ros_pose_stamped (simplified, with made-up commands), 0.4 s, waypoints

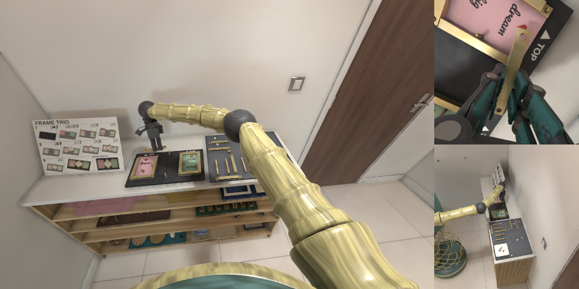R 885 219 103, -1 4 -100, 98 19 -1, 15. Base. Head -9 40. Camera 134 -13 722, 75 -11 -65, -15 -99 0
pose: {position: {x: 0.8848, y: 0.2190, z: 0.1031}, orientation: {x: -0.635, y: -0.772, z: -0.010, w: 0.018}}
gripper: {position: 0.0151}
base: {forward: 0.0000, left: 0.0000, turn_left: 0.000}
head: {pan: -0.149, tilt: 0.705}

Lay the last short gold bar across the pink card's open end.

pose: {position: {x: 0.8926, y: 0.2754, z: 0.0909}, orientation: {x: -0.713, y: -0.701, z: -0.017, w: 0.014}}
gripper: {position: 0.0004}
head: {pan: -0.147, tilt: 0.704}
